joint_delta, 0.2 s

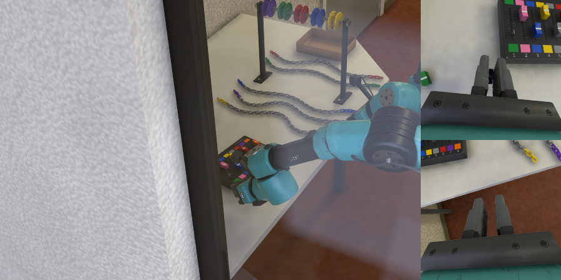R joints -10 41 129 -128 48 -33, 625 -123 161, 66 -24 -71, -34 -94 0, 17. L joints -1 68 61 68 11 79, 880 106 59, 73 -40 -56, -49 -87 -1, 11. Camera 343 1429 1261, 34 -74 -58, -93 -36 -8

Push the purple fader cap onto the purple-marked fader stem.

L489496512642476376489
